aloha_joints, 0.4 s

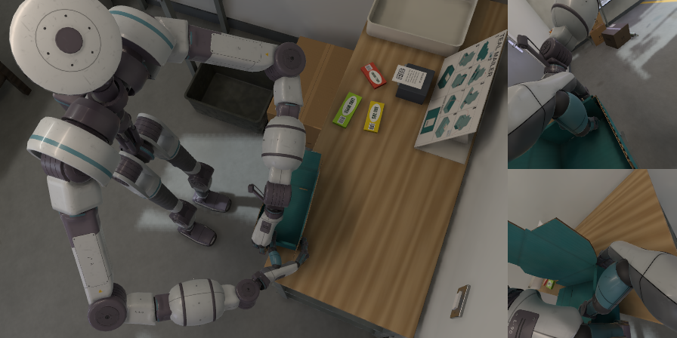R joints 31 46 -52 89 126 -33 10, 582 -97 843, -26 95 -19, 92 19 -34, 89, tips 22 3 154, 29 113 154, 6 113 154. L joints 67 28 -93 100 70 -42 -18, 494 -121 811, -1 0 -100, -3 100 0, 12, tips 21 -42 152, 30 -75 154, 6 -74 153. Torso joints 563. Base. Camera 783 -402 2535, -23 28 -93, 91 39 -11
[1.165, 0.485, -1.629, 1.741, 1.228, -0.740, -0.307, 0.10, 0.021, -0.042, 0.152, 0.030, -0.075, 0.154, 0.006, -0.074, 0.153, 0.542, 0.808, -0.901, 1.546, 2.207, -0.580, 0.177, 0.75, 0.022, 0.003, 0.154, 0.029, 0.113, 0.154, 0.006, 0.113, 0.154, 0.563, 0.000, 0.000, 0.000]

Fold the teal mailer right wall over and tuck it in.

[1.176, 0.488, -1.644, 1.742, 1.235, -0.730, -0.304, 0.00, 0.024, -0.060, 0.146, 0.030, -0.062, 0.149, 0.006, -0.068, 0.151, 0.528, 0.787, -0.887, 1.512, 2.218, -0.599, 0.140, 0.65, 0.019, 0.005, 0.153, 0.029, 0.113, 0.154, 0.006, 0.110, 0.154, 0.563, 0.000, 0.000, 0.000]
